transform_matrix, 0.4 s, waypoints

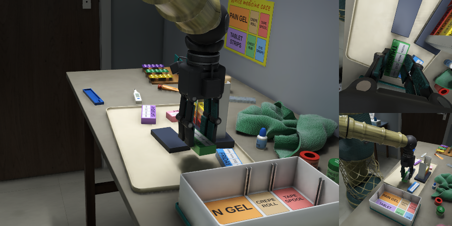R 728 -74 77, 0 0 -100, 95 30 0, 39. Camera 555 -831 419, 14 92 -36, 99 -13 5
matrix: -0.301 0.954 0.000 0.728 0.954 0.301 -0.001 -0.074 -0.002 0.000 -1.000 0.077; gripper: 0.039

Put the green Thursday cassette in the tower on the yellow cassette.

matrix: -0.192 0.981 0.001 0.746 0.981 0.192 0.001 -0.025 0.001 0.001 -1.000 0.188; gripper: 0.036
